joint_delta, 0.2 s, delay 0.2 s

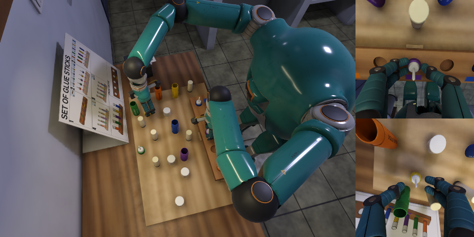R joints 122 47 -89 77 103 -82 -55, 591 -87 64, 0 1 -100, -34 94 1, 41, tips 0 -30 145, 12 29 147, -12 29 146. L joints 118 57 -81 132 -86 82 11, 353 76 51, 1 0 -100, 0 -100 0, 24, tips 0 21 146, 12 -20 147, -12 -21 147. Torso joints 375. Base. Camera 545 392 780, -9 -48 -87, -98 22 -1

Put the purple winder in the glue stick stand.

R481492478502489537502487t500508500i500492500m500493500 L501499500499501500500522t500513500i500487500m500488500
